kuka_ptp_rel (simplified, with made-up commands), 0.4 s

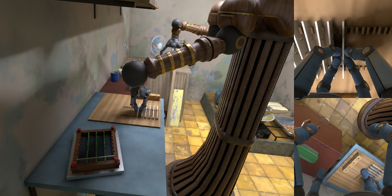R joints 97 83 -86 146 90 -98 -42, 372 -413 297, 0 0 -100, 0 100 0, 157, tips 0 -89 179, 89 0 179, 0 88 179, -88 0 179. L joints 35 73 -112 115 65 -79 -40, 518 53 44, 0 0 -100, 59 81 0, 16, tips 0 18 179, 18 0 179, 0 -18 179, -18 0 179. Torso joints 457. Base. Camera 262 1150 665, 17 -89 -43, -97 -22 8

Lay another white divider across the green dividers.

R: GRIP(157.5)
L: PTP_REL {A1 -0.03, A2 -0.13, A3 -0.14, A4 -0.23, A5 -0.14, A6 0.14, A7 -0.10}
L: GRIP(0.0)
L: SET_thumb({thumb_x 0.0, thumb_y -0.9, thumb_z -0.5})
L: SET_index({index_x 0.3, index_y -0.3, index_z -0.3})
L: SET_middle({middle_x 0.1, middle_y 0.7, middle_z -0.3})
L: SET_ring({ring_x 5.5, ring_y 0.0, ring_z 0.3})
